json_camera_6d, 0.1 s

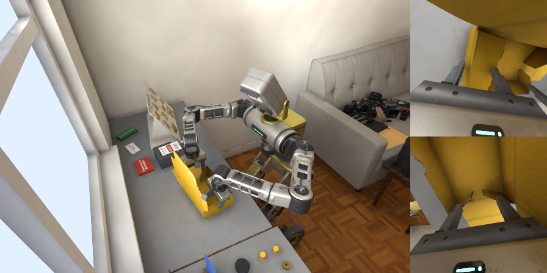R -49 181 1263, 8 79 61, -86 37 -36, 77. L 49 284 1140, -8 66 75, -52 -66 53, 61. Base. Camera 1000, -8 -78 -62
{"right": {"position": [-0.049, 0.181, 1.263], "rotation": [0.504, 0.498, -0.705, -0.860, 0.366, -0.356], "gripper": 0.077}, "left": {"position": [0.049, 0.284, 1.140], "rotation": [-0.848, 0.351, -0.397, -0.524, -0.665, 0.533], "gripper": 0.061}, "base": [0.000, 0.000, 0.000]}

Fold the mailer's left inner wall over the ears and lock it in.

{"right": {"position": [-0.046, 0.192, 1.276], "rotation": [0.508, 0.504, -0.698, -0.858, 0.371, -0.356], "gripper": 0.078}, "left": {"position": [0.048, 0.298, 1.148], "rotation": [-0.846, 0.265, -0.462, -0.525, -0.564, 0.638], "gripper": 0.056}, "base": [0.000, 0.000, 0.000]}
